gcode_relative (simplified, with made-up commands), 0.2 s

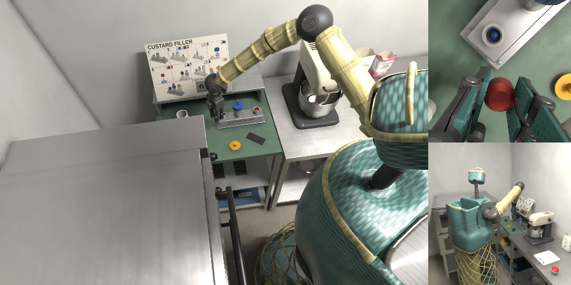R 798 21 129, 1 0 -100, -100 -1 -1, 30. Base. Camera 18 475 1213, 49 -26 -83, -57 -82 -8

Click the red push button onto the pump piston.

G91 G1 X-4.4 Y-35.3 Z27.7 A0.0 B0.0 C0.0 S20.9
